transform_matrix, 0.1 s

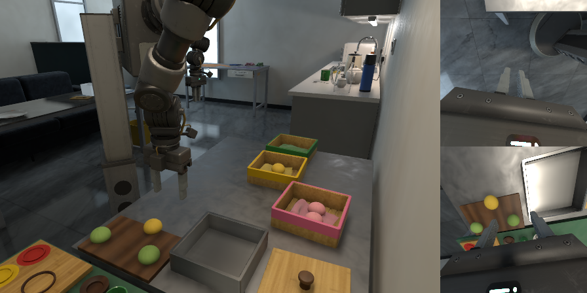R -16 -460 177, 0 1 -100, 64 -76 -1, 68. L 329 330 221, -1 0 -100, -90 -44 1, 16. Base. Camera -142 -1082 548, 36 85 -38, 92 -40 -1
right matrix: 0.765 0.644 -0.002 -0.016 0.644 -0.765 0.011 -0.460 0.006 -0.010 -1.000 0.177; gripper: 0.068
left matrix: 0.437 -0.900 -0.007 0.329 -0.900 -0.437 -0.002 0.330 -0.001 0.007 -1.000 0.221; gripper: 0.016
base: 0.000 0.000 0.000

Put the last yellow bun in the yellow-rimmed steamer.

right matrix: 0.766 0.643 0.003 -0.030 0.643 -0.766 0.003 -0.459 0.004 0.000 -1.000 0.176
left matrix: 0.437 -0.900 -0.007 0.329 -0.900 -0.437 -0.002 0.330 -0.001 0.007 -1.000 0.222
